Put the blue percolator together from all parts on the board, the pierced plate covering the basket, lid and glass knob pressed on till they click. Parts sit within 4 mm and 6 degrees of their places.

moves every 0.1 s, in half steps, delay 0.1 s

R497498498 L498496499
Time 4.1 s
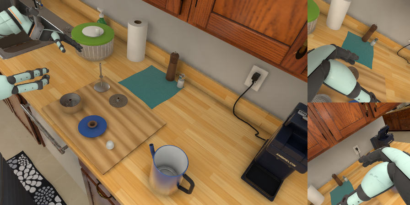C544 R442569338505531595600503494081t513490603i518589604m503590605e449581238 L436619435578536450464460416081t513510603i518411604m503411605e332633453

B501497501
B504489503
B507477505
L507496488 B510466508
B514457510
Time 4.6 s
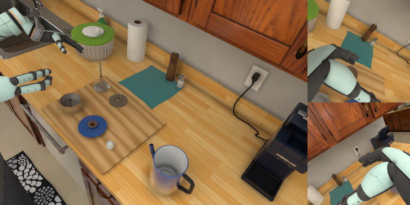C544 R445569336504532595600503495081t513490603i518589604m503590605e453581234 L439620432579536450465459416081t513510603i518411604m503411605e335633449

B517449512
B518443513
B519440514
R496496502 B520439515
B520440515
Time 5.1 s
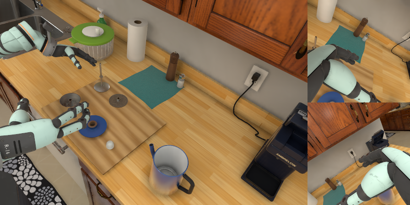C544 R467569315499531595600503500081t513490603i518589604m503590605e477581218 L456619412581536454470460414081t513510603i518411604m503411605e349633427

B519443513
B517448512
B514456511
B511465509
B508475506
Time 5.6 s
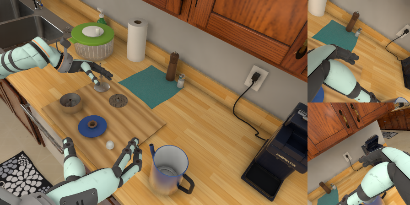C544 R489569298494531595600504505081t513490603i518589604m503590605e504581201 L473619394583537459474460412081t513510603i518411604m503411605e365633404

B504486503
hold
hold
hold
hold
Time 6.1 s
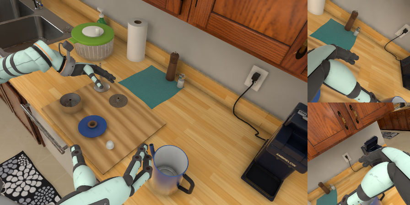C544 R491569297494531595600503506081t513490603i518589604m503590605e510581198 L474619392584536459474460412081t513510603i518411604m503411605e369633398

hold
hold
hold
hold
hold
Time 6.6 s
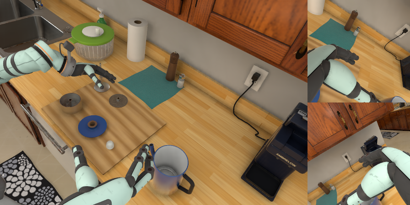C544 R492569296494531595600503506081t513490603i518589604m503590605e510581198 L475619392584536459474460412081t513510603i518411604m503411605e369633398

hold
L492504520506500506500t500495501i500505501m500505500
L486510543514500511500t500490501i500510501m500511500
L482516561520502517500t500489501i500513501m500512500
L478520574524502521500t500488500i500512500m500512500e490492499
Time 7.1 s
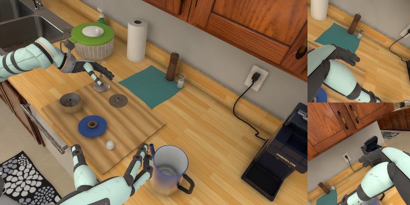C544 R491569296494531595600503506081t513490603i518589604m503590605e510581198 L473621399581544461476464410073t513503605i518419606m503418605e368632398

L475522579526500522500t500489500i500511500m500512500e494494500
L476522581526500522500t500489500i500511500m500512500e494494500
L476524581526500522500t500487500i500511500m500512500e501494501
L476522581526500522500t500489500i500512500m500512500e504496501
L475524579526500522500t500490500i500506500m500505500e507500501
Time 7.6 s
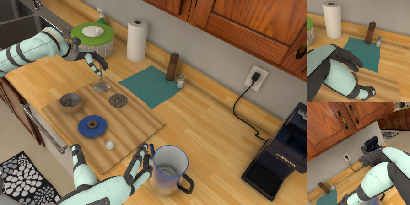C544 R491569297494531595600503506081t513490603i518589604m503590605e510581198 L466629422569567473481482404038t513487605i518436606m503436605e366630398

L475522579527500524500t500497500i500505500m500505500
L478522579527500524500t500497500m500503500
L478522579527500521500t500498499i500504499m500502499
L478524579527500521500t501488497i500509498m500504499
L479522575526500522500t500498500i500502500m500501500
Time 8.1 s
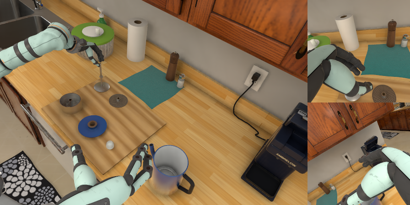C544 R491569297494531595600503506081t513490603i518589604m503590605e510581198 L459637445552585491481501402023t513479604i518444605m504443605e368630398

L482520567523500520500t500493499i500504499m500503500
L485518555518500515500t499504502i500495501m500499501
L492518540511500508500t500503501
L500516525506500503500i500496501
L503508511t500502500
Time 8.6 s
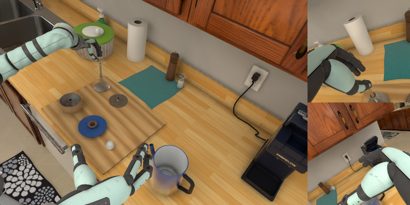C544 R491569297494531595600503506081t513490603i518589604m503590605e510581198 L455644461539592504480513403020t513477605i518444605m504444606e372631399

hold
hold
hold
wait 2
L499494496
L497492494
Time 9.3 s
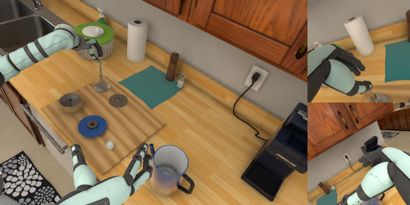C544 R491569297494531595600503506081t513490603i518589604m503590605e510581198 L455645462539592504480513403022t513478605i518443606m504443606e374632399

hold
L499494496
hold
hold
L500504503503498508500
L501514510504496518500
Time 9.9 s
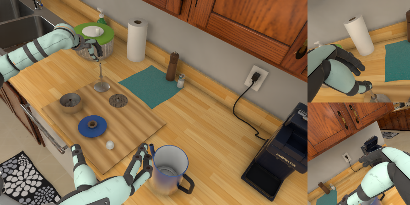C544 R491569297494531595600503506081t513490603i518589604m503590605e510581198 L455644462539592505480514403022t513478605i518443606m504443606e373632399

L503524517506494525500
L503530520507494530500
L503528517507494530500
L501524513507494527500
L500526508506496520500
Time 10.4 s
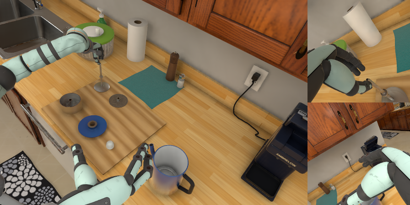C544 R491569297494531595600503506081t513490603i518589604m503590605e510581198 L455653468514598511482514403022t513478605i518443606m504443606e383632400

L500532506503498511500t500496500i500504500m500504500
L499532501500498506500t500494500i500506500m500506500
L499528499i500506500
L499514499t500495500i500506500m500506500
Lt500495500i500506500m500506500
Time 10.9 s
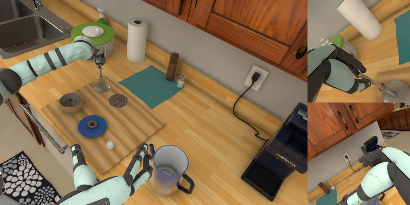C544 R491569297494531595600503506081t513490603i518589604m503590605e510581198 L455661469506599512482513402011t513473605i518449606m504449606e387634400

L499498496t500495500i500506500m500506500
L499496496t500495500i500507500m500506500
Lt500499499i500504499m500502499
Lt500495498i500504498m500502498
L500492497t500493497
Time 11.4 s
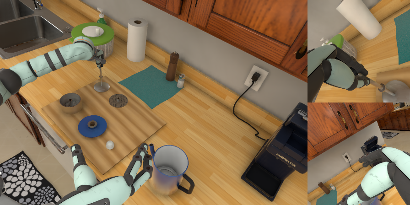C544 R491569297494531595600503506081t513490603i518589604m503590605e510581198 L455662469506599513482513403003t513470605i518455606m503455606e387635399

L501472493501502499500t501492498i499503499m500502499
L508450483501504499500m500503499
L521442459500508500500t501494499i499504499
L538444433500514500500
L548450418500520500500
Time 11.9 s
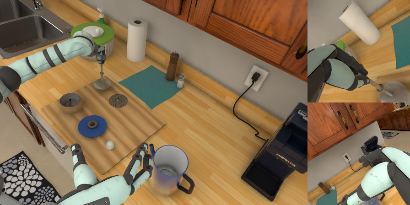C544 R491569297494531595600503506081t513490603i518589604m503590605e510581198 L458652463507599513478514404001t513468605i518455606m503454606e387632400

L553454412500522500500
L555456411499520501500
L553458409499520501500
L553456409500522500500
L555456411499522499500
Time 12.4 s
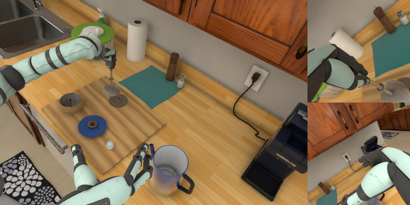C544 R491569297494531595600503506081t513490603i518589604m503590605e510581198 L473641440509599512460514410001t513468605i518455606m503455606e392631400

L555456411499520499500
L553458409500520500500
L552458411500522500500
L553458412497522500500
L553458412497520500500t499494498
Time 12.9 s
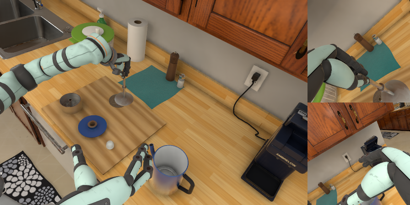C544 R491569296494531595600503506081t513490603i518589604m503590605e510581198 L488630416511599510443514419001t513468605i518455606m503455606e404627399

L552458411500520500500
L552460411500520500500
L553464409499522499500
L555468408499522499500
L553472409500522500500e565488463
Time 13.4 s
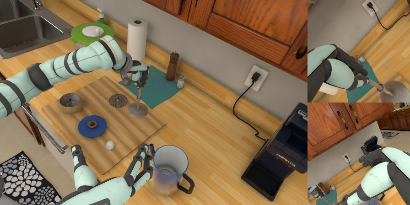C544 R491569296494531595600503506081t513490603i518589604m503590605e510581198 L504620392512599507428514432001t512468605i518455606m503454606e420621393

L553478409500520500500
L555484408499520499500
L556490406500522497500
L555496408500522497500
L549500413499518499500
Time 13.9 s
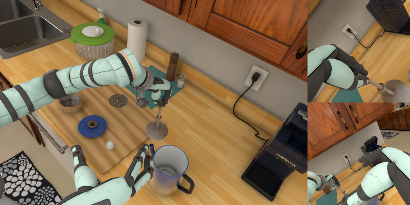C544 R492569296494531595600503506081t513490603i518589604m503590605e510581198 L520617367513599505416514448001t512468605i518455606m503454606e437617382

L545502421500518500500
L539504432500516500500
L531508446499512499500
L517516466500508497500
L504522487
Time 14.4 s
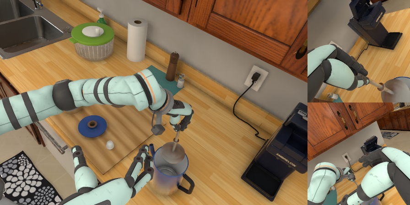C544 R492569296494531595600503506081t513490603i518589604m503590605e510581198 L532619348513599503409513460001t512468605i518455606m503454606e448616370

L499514499
hold
hold
hold
hold
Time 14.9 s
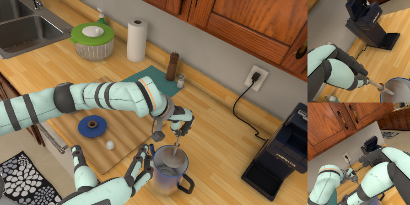C544 R491569296494531595600503506081t513490603i518589604m503590605e510581198 L533622347514599503409514461001t512468605i518455606m503454606e449618370

hold
L494496503
hold
L494498503
hold
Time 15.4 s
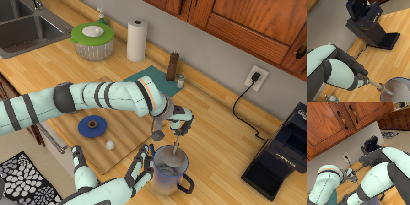C544 R492569296494531595600503506081t513490603i518589604m503590605e510581198 L532622348514599503409514461001t512468605i518455606m503454606e448618370

hold
hold
L493508496
L491522494
L493540496
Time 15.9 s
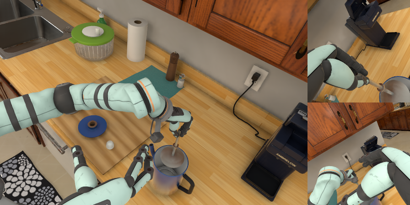C544 R492569296494531595600503506081t513490603i518589604m503590605e510581198 L532624347514599503409514461001t512468605i518455606m503454606e448619370

L496554499
L497560500
L497562500
L496562501
L496562501
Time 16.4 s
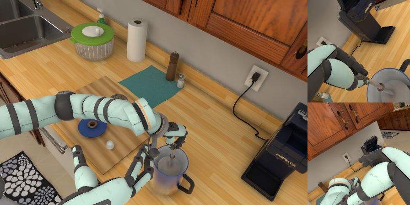C544 R492569296494531595600503506081t513490603i518589604m503590605e510581198 L532640347514599503409514461001t512468605i518455606m503454606e446629372

L497562500
L497562500
L496562499
L497558500
L497540500
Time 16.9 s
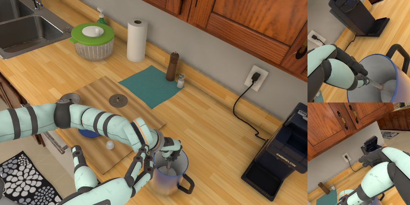C544 R492569296494531595600503506081t513490603i518589604m503590605e510581198 L531658347514599503409514461001t512468605i518455606m503454606e442639372

L497522500t501495498i500503499m500502499
L497508500t500498500i500501500m500501500
L497502500t500501500i500499500m500499500
L497500500t500501500i500499500m500498500
Lt500502500i500498500m500498500
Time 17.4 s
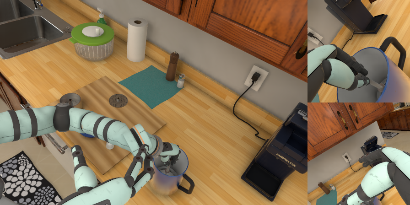C544 R491569296494531595600503506081t513490603i518589604m503590605e510581198 L532663347514599503409514461003t513469605i518454606m503453606e441643371

Lt500503500i500497500m500497500
Lt500506500i500492500m500494500
Lt500507499i500491499m500492499
hold
Lt500503500m501497500
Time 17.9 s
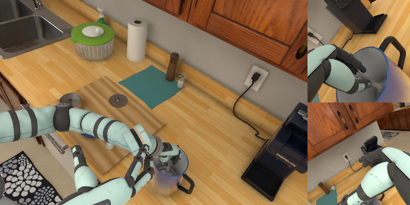C544 R492569296494531595600503506081t513490603i518589604m503590605e510581198 L532663347514599503409514461017t512475604i518446605m503446605e441643371

L496492501i500499500
L496468501
L493442501t500503500i500497500m500497500
L480432511497496497500
L463440526496490496500
